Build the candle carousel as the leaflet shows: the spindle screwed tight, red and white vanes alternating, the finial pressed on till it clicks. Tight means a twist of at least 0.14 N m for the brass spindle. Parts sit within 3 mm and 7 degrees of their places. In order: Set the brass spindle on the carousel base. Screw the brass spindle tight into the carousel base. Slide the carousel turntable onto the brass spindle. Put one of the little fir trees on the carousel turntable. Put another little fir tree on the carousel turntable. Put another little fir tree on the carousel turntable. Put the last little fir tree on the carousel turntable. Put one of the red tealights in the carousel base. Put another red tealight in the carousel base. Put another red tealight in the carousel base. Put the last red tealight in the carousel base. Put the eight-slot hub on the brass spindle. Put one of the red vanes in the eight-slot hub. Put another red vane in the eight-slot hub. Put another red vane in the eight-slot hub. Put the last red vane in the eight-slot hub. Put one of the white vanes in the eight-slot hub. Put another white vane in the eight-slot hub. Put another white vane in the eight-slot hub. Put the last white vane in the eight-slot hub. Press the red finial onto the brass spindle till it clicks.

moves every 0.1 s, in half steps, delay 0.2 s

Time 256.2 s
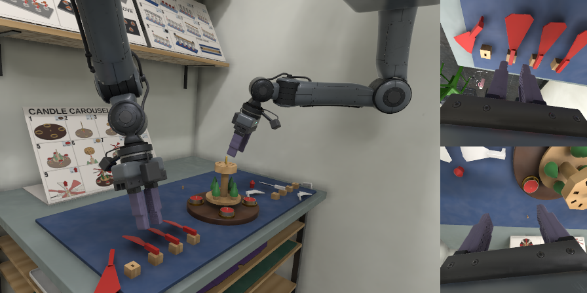C511 R517550484473596512465502406074e622494462 L471570385527594479561500579022e454447353

R485518616498478491500
R485520612496478491500
R486522608496480491500
R489524588499484494500
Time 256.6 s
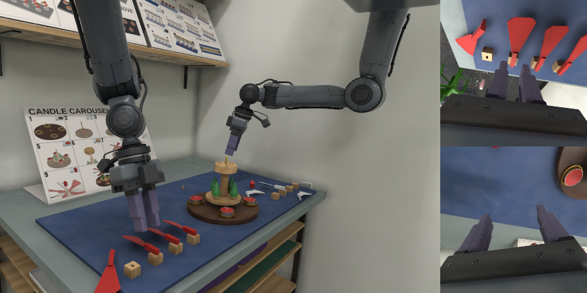C511 R515555509478597505482501402074e604496458 L471570385527594479561500579022e454447353

R494528558501490496500
R499524529501494496500
R500510510500498498500
hold
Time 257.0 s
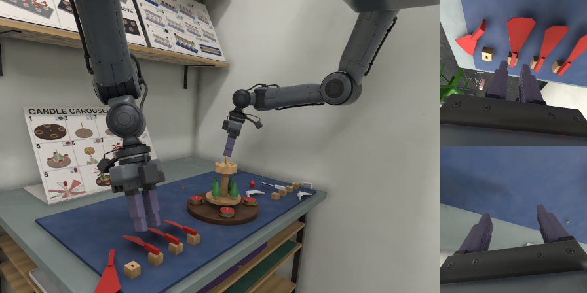C511 R513561526482598501493500400074e592492472 L471570385527594479561500579022e454447353

hold
L500504498
L508524494500502500500
L517544488
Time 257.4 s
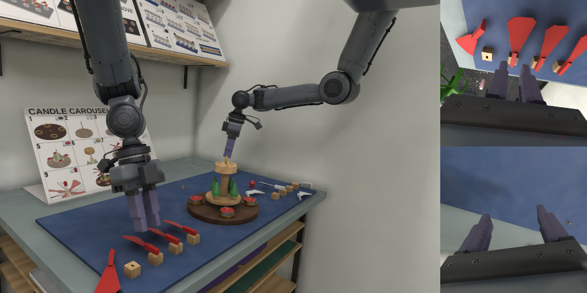C511 R513561526483599501493500400074e591492473 L471570385527594479561500579022e454447353

L517544488
L510532492
L502516499
hold
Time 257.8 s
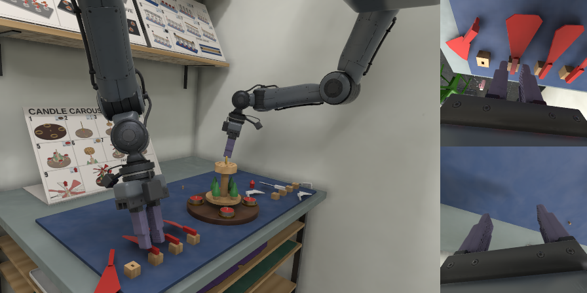C511 R513561526483599501493500400074e591492473 L474579383527594479562500579022e456452355

L500500500
L500500500500500500478
hold
hold
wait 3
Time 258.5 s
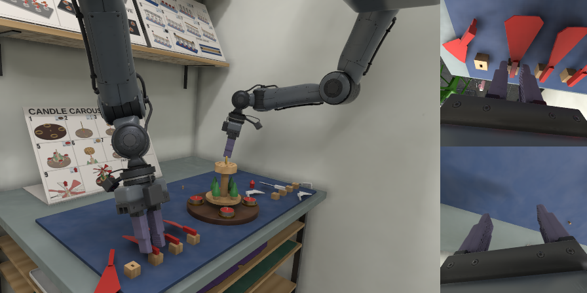C511 R513561526483599501493500400074e591492473 L474580383527594479562500579021e457454355

hold
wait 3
L500484500
L501466502500496500500
L511454521500484500500
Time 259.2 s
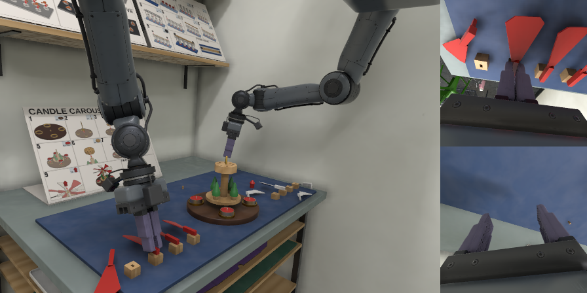C511 R513561526483598501493500400074e591492473 L474580383527594479562500579007e457454355

L524450547500468500500e490478489
L536450572500450500500e493486494
L544452589500438500500e499496496
L547454596500432500500
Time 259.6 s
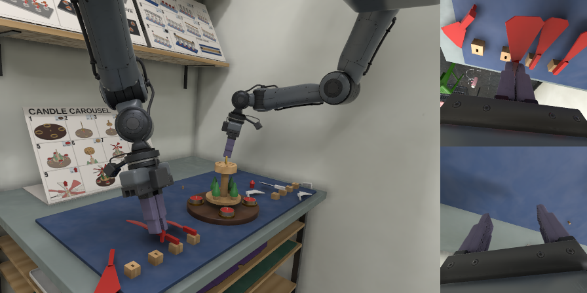C511 R513561526483598501493500400074e591492473 L477571388529594483551500586007e455449352

L546454598500432502500
L546452598500432502500
L546452598500432500500
L544454597500430500500
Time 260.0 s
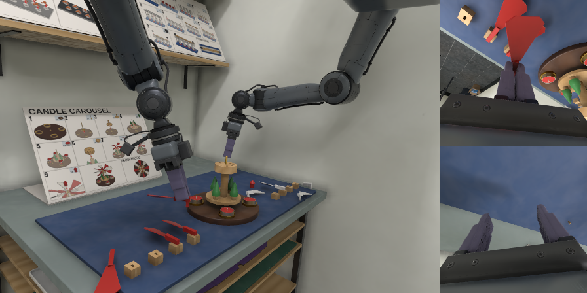C511 R513561526483599501493500400074e591492473 L487560408533595498503501600007e455449352

L543454597500430502500e506514526
L543454595500432502500e508516537
L540458590501436502500e510518544
L531480569500450500500
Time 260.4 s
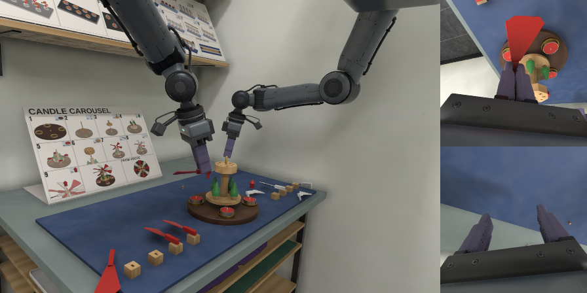C511 R513561526483599501493500400074e591492473 L497549430528595514452501588007e457453356

L520500546500466500500
L509506521500484500500
L503502505
hold
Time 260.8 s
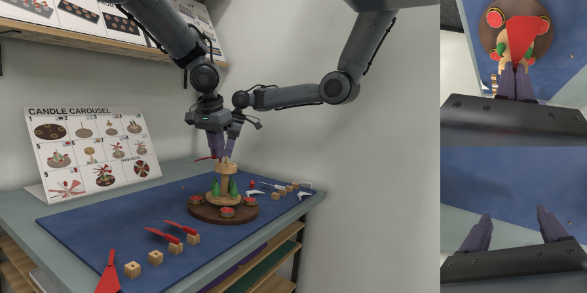C511 R513561526483599501493500400074e591492473 L504544445520595524423500563007e460457364

hold
hold
L500502502502498500500
L501506502502498499500
L502508500
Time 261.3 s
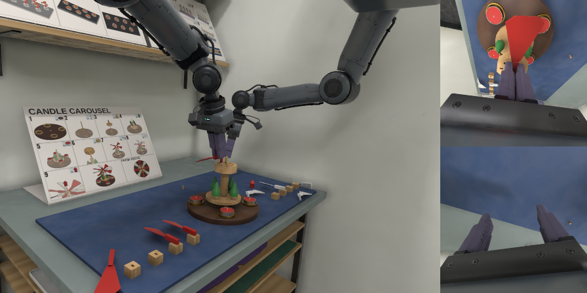C511 R513561526483599501493500400074e591492473 L505545446519595524422500562007e460457365

L500510500
L500512500
L500512500
L500510500
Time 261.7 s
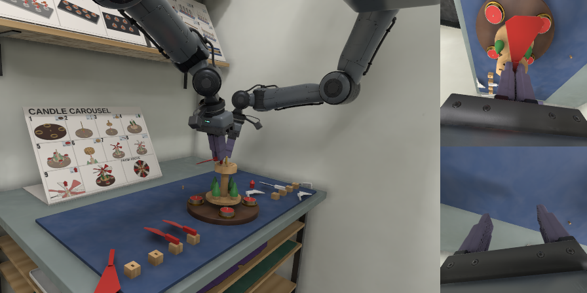C511 R513561526483598501493500400074e591492473 L505546446520595525421500561007e460458364

L500510500
L500512500
L500510500
L500506500
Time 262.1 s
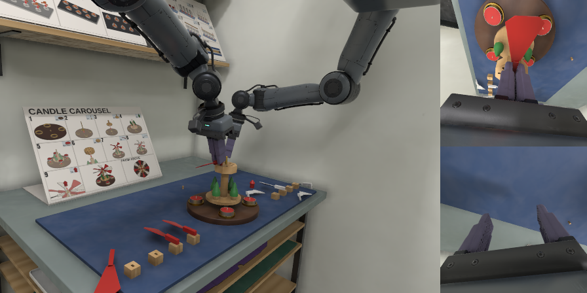C511 R513561526483599501493500400074e591492473 L505549447520595525421500561007e461459364

hold
hold
L500500500500500500510
L500500500500500500508
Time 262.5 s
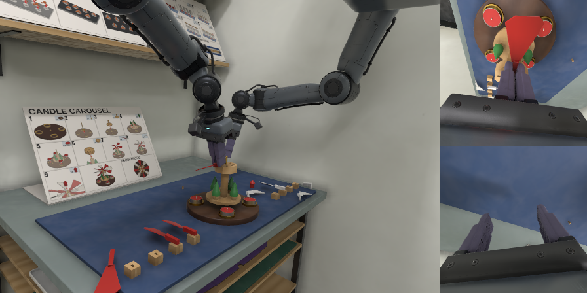C511 R513561526483599501493500400074e591492473 L505550447520595525421500561007e462460364

hold
hold
hold
hold
hold
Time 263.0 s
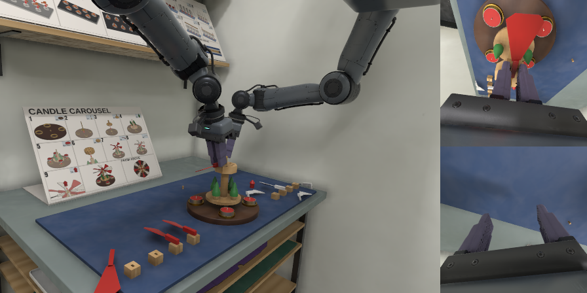C511 R513561526483599501493500400074e591492473 L505550446520595525421500561015e462460364

hold
L497478495500504500500
L495460486500512502507
L482470463500532508500
L476490439500552510500
L471502425497560512500
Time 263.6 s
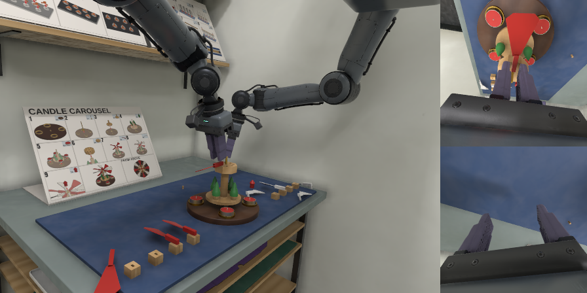C511 R513561526483598501493500400074e591492473 L504545444520595524426499567015e460458363

L469506425497564514500
L469506425497564514500
L467506424499564514500e484466472
L466508426499564512500
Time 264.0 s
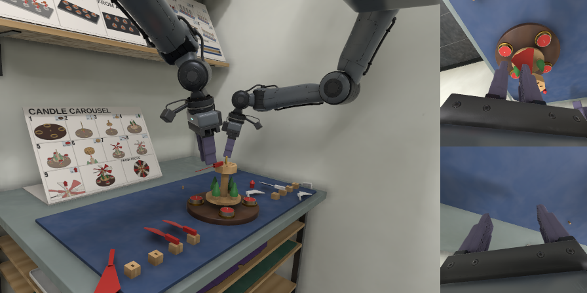C511 R513561526483598501493500400074e591492473 L497545428519597513465494593022e456451357

L466508426497564512500
L468514427497564514500
L468522428499562514500
L469536431499558512500
